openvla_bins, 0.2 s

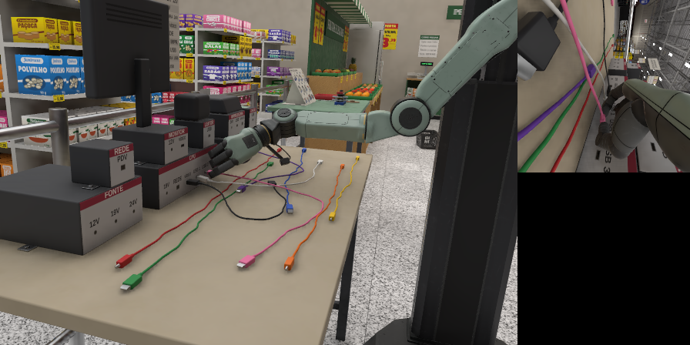R -134 0 1191, -81 50 31, -29 11 -95, 3, tips 20 40 128, 28 69 131, 8 54 75, -14 52 67. Base. Camera 341, 4 -97 -25

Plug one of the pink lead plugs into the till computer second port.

128 128 128 128 128 128 0 129 129 127 129 128 127 128 128 128 128 128 128 128 128 128
